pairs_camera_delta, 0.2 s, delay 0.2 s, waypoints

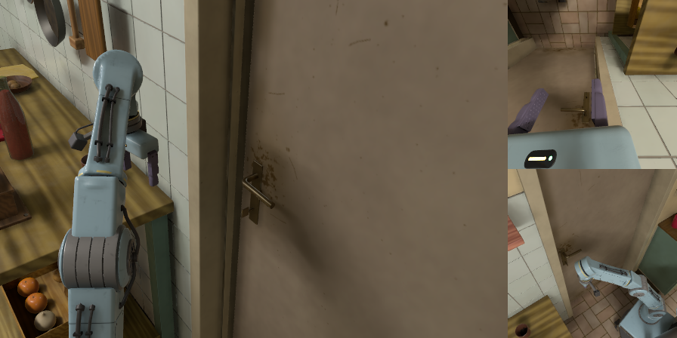R -260 -9 883, -7 83 56, -79 -39 48, 72. Base. Camera 1660, 7 -83 -56

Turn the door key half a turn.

position x=+11 y=+4 z=+4 grip=-39
